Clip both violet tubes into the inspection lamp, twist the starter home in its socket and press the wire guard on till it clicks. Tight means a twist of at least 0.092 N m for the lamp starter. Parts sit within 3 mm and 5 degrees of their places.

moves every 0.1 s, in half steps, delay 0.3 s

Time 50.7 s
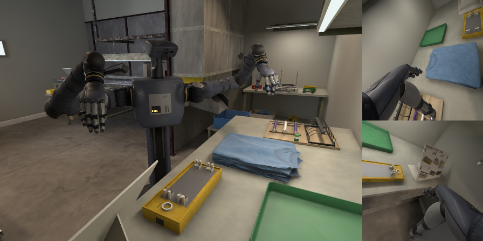C518 R435553419500600500522500402096t515488623i521606624m504606625r487607622l472604602e369551470 L603545510500600500478500598096t515512623i521394624m504394625r487393622l472396602e599543598

hold
B500500497
B501500489
B502500478
R497500500 B504500468
L497500497 B505500458
L498500496 B505500449
R497500500 B506500441
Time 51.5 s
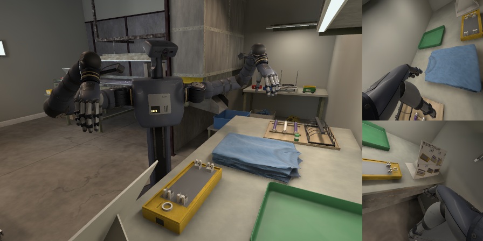C518 R426553420500600500516500401096t515488623i521606624m504606625r487607622l472604602e364551475 L600545501500600500484500599096t515512623i521394624m504394625r487393622l472396602e600543590

B507500434
L498498499 B508499429
R498502499 B508499425
L498500499 B508499423
B508499422
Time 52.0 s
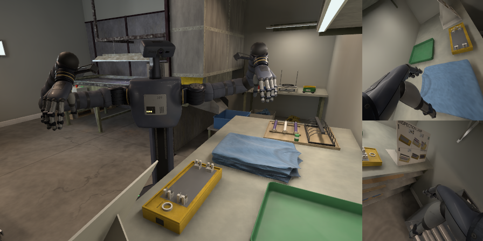C518 R397553428500600500496500400096t515488623i521606624m504606625r487607622l472604602e349551491 L584545472500600500504500600096t515512623i521394624m504394625r487393622l472396602e602543563

R499498502 B508499422
B508499423
B508499426
B508499432
B507500438
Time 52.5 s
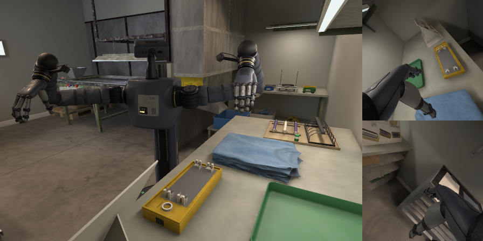C518 R356553453500600500464500407096t515488623i521606624m504606625r487607622l472604602e330552531 L547545434500600500536500593096t515512623i521394624m504394625r487393622l472396602e592543510

B506500445
L502500502 B505500453
R502500500 B504500462
L502498502 B503500472
B502500483
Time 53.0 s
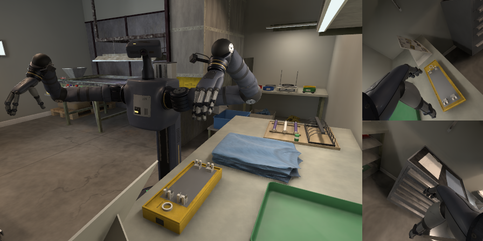C518 R334553475500600500445500416096t515488623i521606624m504606625r487607622l472604602e326552555 L517545416500600500555500584096t515512623i521394624m504394625r487393622l472396602e579543484

R504498498 L504500502
B500500504
B502500516
R500500500 B504500528
R500502496 L502500498 B506500538
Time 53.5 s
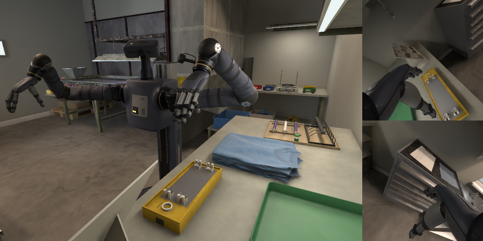C518 R329553483500600500440500420096t515488623i521606624m504606625r487607622l472604602e325551566 L507545413500600500560500580096t515512623i521394624m504394625r487393622l472396602e572543473

B507500547
B508500556
R502498500 L502500502 B509500564
R502498498 B510501570
L502500500 B511501574
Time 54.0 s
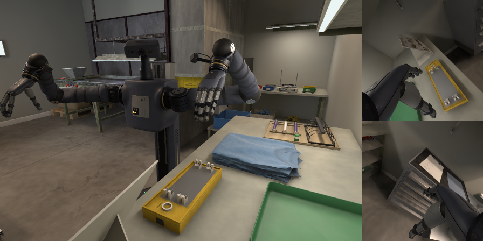C518 R339553460500600500453500412096t515488623i521606624m504606625r487607622l472604602e324551542 L527545418500600500547500588096t515512623i521394624m504394625r487393622l472396602e581543488

B512501577
B512501578
B512501579
B511501577
B511501573
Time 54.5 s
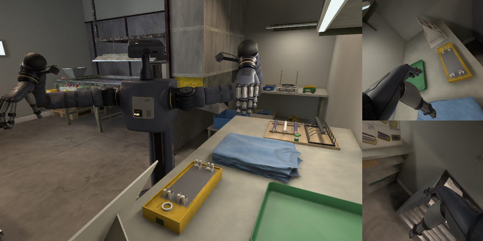C518 R368553424500600500479500402096t515488623i521606624m504606625r487607622l472604602e330551498 L560545436500600500521500598096t515512623i521394624m504394625r487393622l472396602e592543519

B510501568
B509501562
B508500554
R499500502 B507500545
L498500499 B506500536
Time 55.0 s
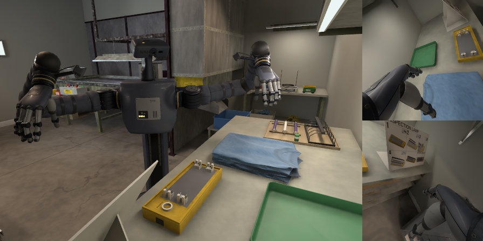C518 R404553398500600500506500400096t515488623i521606624m504606625r487607622l472604602e348551459 L585545462500600500494500600096t515512623i521394624m504394625r487393622l472396602e594543550

R497500500 B504500526
R496500502 L497500497 B502500515
hold
hold
hold
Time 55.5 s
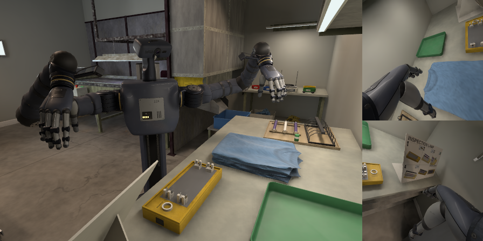C518 R422553390500600500518500402096t515488623i521606624m504606625r487607622l472604602e358551445 L594545475500600500482500598096t515512623i521394624m504394625r487393622l472396602e593543563

hold
R500500500
L500500500
hold
hold
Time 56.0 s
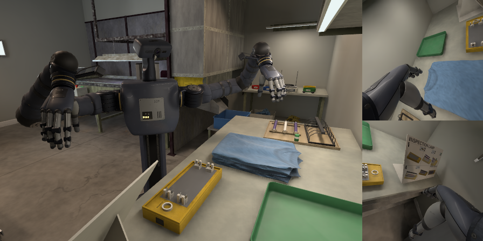C518 R422553391500600500518500402096t515488623i521606624m504606625r487607622l472604602e359551444 L594545475500600500482500598096t515512623i521394624m504394625r487393622l472396602e593543564

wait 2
Li501500500m501500500r500516501l500505502
Li502500500r500543492l502529507
Li502500500m502500500r502562465l506558491
Lr503547448l507558463
Ll505532455
Ll501507468
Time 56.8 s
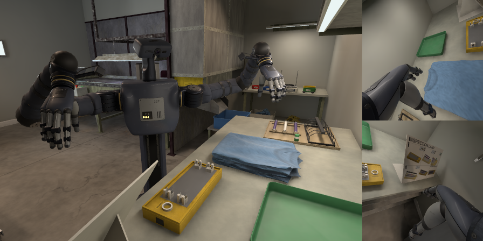C518 R422553391500600500518500402096t515488623i521606624m504606625r487607622l472604602e359551444 L594545475500600500482500598096t515512623i523395624m505394625r487426618l473416608e593543564

Ll500500490
Lt500498501i500504501m500502500r500499496l500499495
L511506509500494500500t500489501i500514501m500511500r500499496
L526516522500488500500t500489501i501514501m500512500
L544526541500482500500t500487500i501511500m500512500
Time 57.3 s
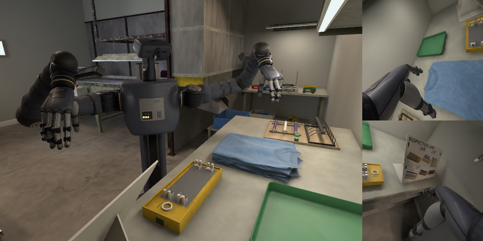C518 R422553391500600500518500402096t515488623i521606624m504606625r487607622l472604602e359551444 L594545475500600500482500598096t515512623i523394624m506394625r490461570l479462562e593543564

L561534555500474500500t500488500i500511500m500512500
L571538561500472500500t500487500i500511500m500512500
L575540563500472500500t500486500i500511500m500512500
L577538564500472500500t500488500i500512500m500512500
L576536565500474500500t500490500i500512500m500512500
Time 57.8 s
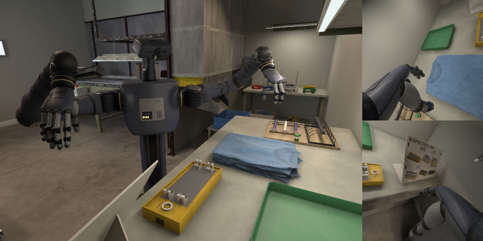C518 R422553391500600500518500402096t515488623i521606624m504606625r487607622l472604602e359551444 L603551483500600500468500595070t515496624i524413626m506410625r490460566l478461560e587541575

L577534567500476497500t500491500i500506500m500512500
L577534567500476497500t500492500i500505500m500505500
L577534567500476500500t500497500m500504500
L576536565500476500500t500501500m500501500
L574540564501476498500t500496499i500504499m500504499r500500499l501500499
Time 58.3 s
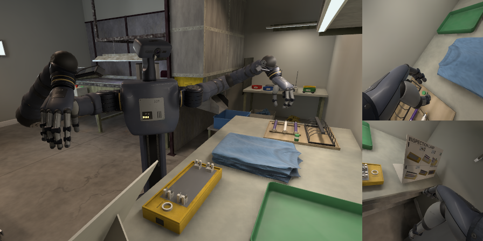C518 R422553391500600500518500402096t515488623i521606624m504606625r487607622l472604602e359551444 L625561500500600500446500584034t515478624i524431626m506429625r490460566l478461560e577541587

L574542564501476498500t500499500i500501500m500501500r499500500l501500500
L573546563501474498500t500495499i500502499m500502499r500500499l500500499e502514501
L572552560501472498500t500500501i500498500m500499500r500500501l500500501
L566558555500470500500
L558560550500470500500
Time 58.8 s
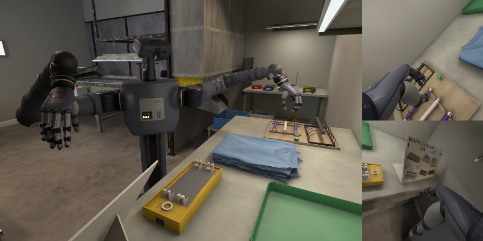C518 R422553391500600500518500402096t515488623i521606624m504606625r487607622l472604602e359551444 L645572518500600500428500570023t515473624i524435625m506434625r490460566l479461559e574543590

L544550538500476497500
L530536523500484497500
L515520510501492498500
L503508503
hold
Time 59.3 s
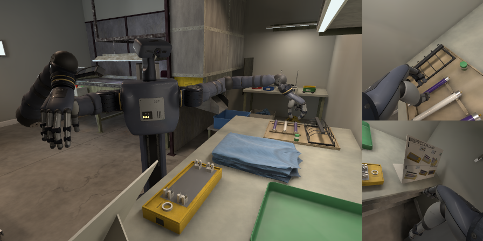C518 R422553391500600500518500402096t515488623i521606624m504606625r487607622l472604602e359551444 L662587533500600500413500549025t515473625i524433625m506434625r490460567l479461560e576546590

hold
L503512503
L508528507
L510542506500502500500
L509546505
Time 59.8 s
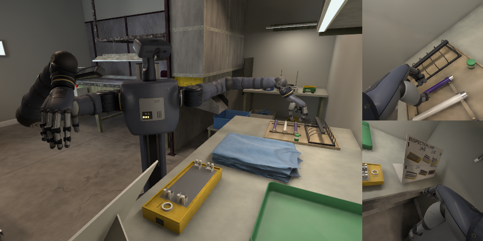C518 R422553391500600500518500402096t515488623i521606624m504606625r487607622l472604602e359551444 L664590534500600500411500546025t515473625i524433625m506433625r490460567l479461560e576546589

L505538504
L500528503
L500514500
L500504500
hold
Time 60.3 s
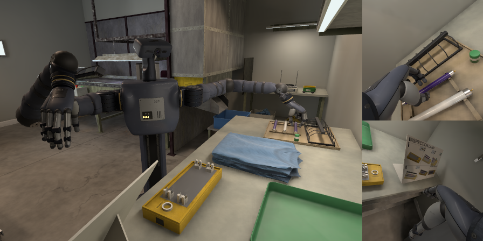C518 R422553391500600500518500402096t515488623i521606624m504606625r487607622l472604602e359551444 L666600536500600500411500546025t515473625i524433625m506433625r490460567l479461560e577549589

Lt500494499i500504500m500503500
Lt500493499m500504500
Li500505500m500504500
Lt500496500i500505500m500504500
Lt500497500i500505500m500504500
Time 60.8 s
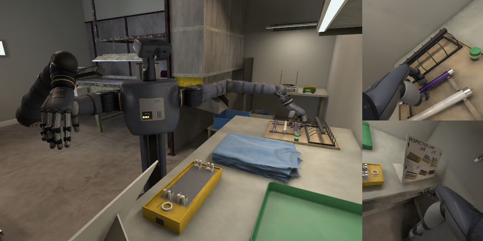C518 R422553391500600500518500402096t515488623i521606624m504606625r487607622l472604602e359551444 L666602536500600500411500546018t515469624i524436625m506436625r490460567l479461560e577550589

Lt500497500i500503500m500504500
Lt500498500i500499500m500499500
Lt500495499i499504499m500502499r500500499l500500499
Lt501490497i499507498m500505498r500500497l500500497
Lt501486495i498509497m500508497l501500497
Lr500500497
L499490502t501486495i498509497m500508497r500500497l501499497
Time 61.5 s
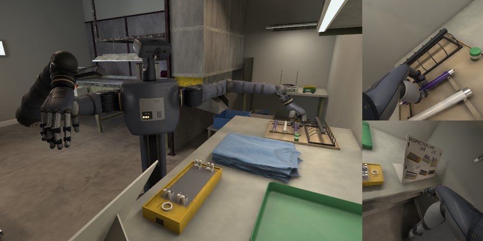C518 R422553391500600500518500402096t515488623i521606624m504606625r487607622l472604602e359551444 L666602536500600500411500546011t515465624i524439626m506439625r490460566l479461560e577550589

L500476500r500500497
L499462502t501493498i500506498m499505498r500500497l500500498
L500456500t500499500i500502500m499500500r500500497l500500498
L500462500t501498499m500501500r500499498
L498472499t499503502i501501501m501501502r500500506l500501506
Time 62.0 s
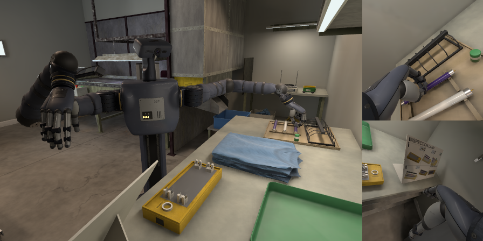C518 R422553391500600500518500402096t515488623i521606624m504606625r487607622l472604602e359551444 L666599536500600500411500546000t516455621i522446624m506446623r490460562l479460555e577549589

L498484499t500503503i501502501
L500494500i500503500m500502501
Lt500500501
Lt500494498i499503499m499504499r500500499l500500499
Lt501488495i499506498m499506497r500500497l501500497
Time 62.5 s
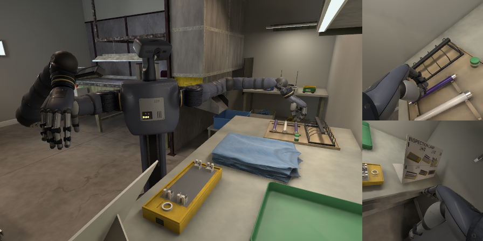C518 R422553391500600500518500402096t515488623i521606624m504606625r487607622l472604602e359551444 L666590536500600500411500546000t515458624i524447625m507446625r490460565l479461559e577546589

Lt501487495m500506497r500500498l501500498
Lt501496498i499500499m500500499
Lt500509500i500492500m500490500r500500502l500500501
Lt500517501i501487501m500485501l500500502
Li501486501m500487501
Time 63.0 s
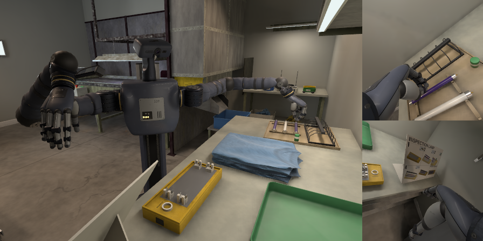C518 R422553391500600500518500402096t515488623i521606624m504606625r487607622l472604602e359551444 L666590536500600500411500546000t515456623i524448625m506449624r490460564l479461558e577547589

Li500492500
hold
hold
L500502500
L501516498
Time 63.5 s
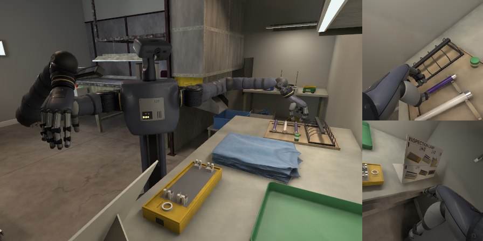C518 R422553391500600500518500402096t515488623i521606624m504606625r487607622l472604602e359551444 L666590536500600500411500546024t515472624i524434625m506434625r490460566l479461559e577547589

L503530500
L504542498500502500500
L504548498
L501540498
L500528500
hold
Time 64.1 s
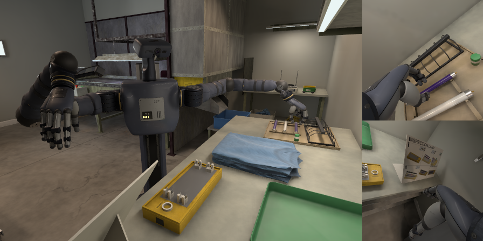C518 R422553391500600500518500402096t515488623i521606624m504606625r487607622l472604602e359551444 L667596535500600500412500547024t515473624i524434625m506433625r490460566l479461559e577548588

L498502499
Lt500498500m500501500
Lt500494500i500504500m500505500
hold
Lt500495500i500504500m500505500
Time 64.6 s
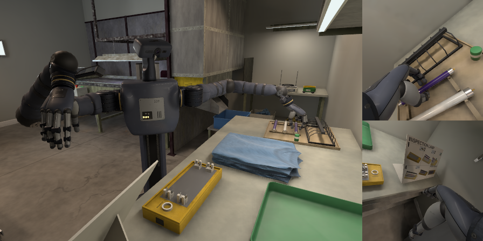C518 R422553391500600500518500402096t515488623i521606624m504606625r487607622l472604602e359551444 L667603535500600500412500547024t515473624i524434625m506433625r490460566l479461559e578550588

Lt500496500i500504500m500505500
Lt499500500i500504500m500502500
Li500505500m500499500
Lt500494499i499501500m500502499
Lt501486496i499502499m500506498r500499498l500499498
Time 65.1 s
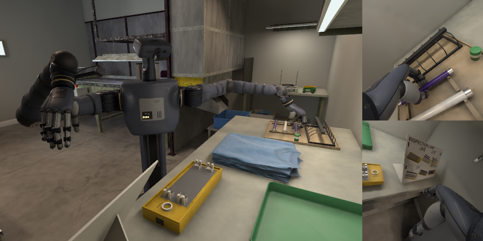C518 R422553391500600500518500402096t515488623i521606624m504606625r487607622l472604602e359551444 L667603535500600500412500547013t515467625i524439625m506439626r490460566l479461559e578550588

Lt502481494i499505498m500508497r500500497l500500497
Lt502483494i499507497l501500497
L500494500i499508497m499509496r500500497l501500497
L500482500r500500497
L500466500l500500498
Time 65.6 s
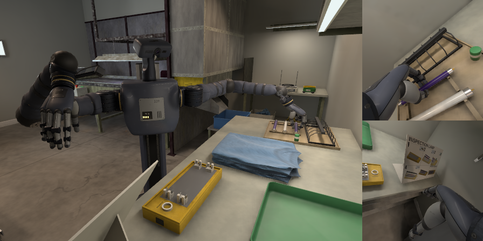C518 R422553391500600500518500402096t515488623i521606624m504606625r487607622l472604602e359551444 L667603535500600500412500547011t515466624i524439626m506439626r491459564l479461558e578550588

L500456500r499500497l500500498
L500458500
L500466500r500499497l500499498
L500480500
hold
